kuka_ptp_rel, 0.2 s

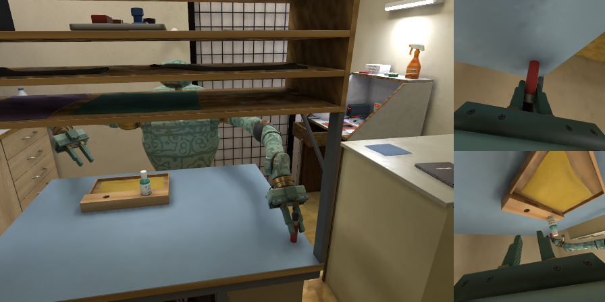R joints 94 102 -66 123 138 -63 -13, 471 -358 160, 52 55 -65, -72 69 0, 31. L joints 103 21 -91 36 80 -45 40, 867 286 51, 76 3 -65, -3 100 0, 19. Torso joints 175. Base. Camera 1502 -35 544, -92 18 -35, 19 98 -1

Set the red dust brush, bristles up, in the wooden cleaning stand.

L: GRIP(0.0)
